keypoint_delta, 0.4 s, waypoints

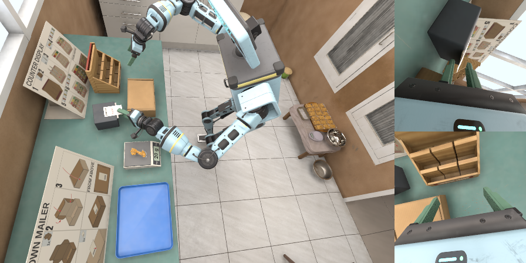R -238 824 895, -46 89 -6, -15 -1 99, 104. L -238 908 566, -87 20 44, -22 -97 1, 27. Base. Camera 987, 16 87 47, 98 -18 0

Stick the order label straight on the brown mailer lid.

R500500500 L501500500501510501497490501
